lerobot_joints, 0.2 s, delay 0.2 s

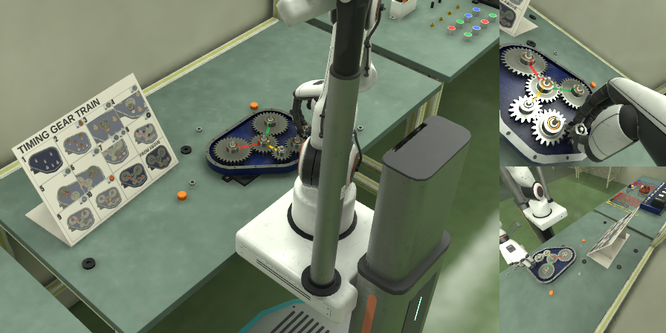R joints 65 17 132 63 42 -137, 370 -328 69, 4 3 -100, 100 -5 4, 19, tips 21 46 176, 34 84 178, 8 87 178, -14 62 80, -31 60 72. Torso joints 540. Base. Camera -569 937 1322, 51 -54 -67, -73 -68 0
{"j1.pos": 64.7, "j2.pos": 17.4, "j3.pos": 131.8, "j4.pos": 63.2, "j5.pos": 42.1, "j6.pos": -136.8, "grip.pos": 14, "thumb_x.pos": 20.8, "thumb_y.pos": 45.6, "thumb_z.pos": 176.1, "index_x.pos": 33.8, "index_y.pos": 84.4, "index_z.pos": 177.9, "middle_x.pos": 8.3, "middle_y.pos": 87.4, "middle_z.pos": 177.6, "ring_x.pos": -14.1, "ring_y.pos": 61.5, "ring_z.pos": 79.7, "little_x.pos": -31.1, "little_y.pos": 59.7, "little_z.pos": 72.5, "t1.pos": 540.0, "forward.pos": 0.0, "left.pos": 0.0, "turn_left.pos": 0.0}

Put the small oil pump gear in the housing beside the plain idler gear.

{"j1.pos": 64.7, "j2.pos": 18.6, "j3.pos": 131.9, "j4.pos": 65.4, "j5.pos": 41.6, "j6.pos": -139.2, "grip.pos": 3, "thumb_x.pos": 20.8, "thumb_y.pos": 68.6, "thumb_z.pos": 169.1, "index_x.pos": 31.8, "index_y.pos": 73.4, "index_z.pos": 174.9, "middle_x.pos": 8.3, "middle_y.pos": 73.4, "middle_z.pos": 171.5, "ring_x.pos": -14.4, "ring_y.pos": 61.0, "ring_z.pos": 80.1, "little_x.pos": -30.4, "little_y.pos": 59.7, "little_z.pos": 72.5, "t1.pos": 540.0, "forward.pos": -0.1, "left.pos": -0.1, "turn_left.pos": 0.0}
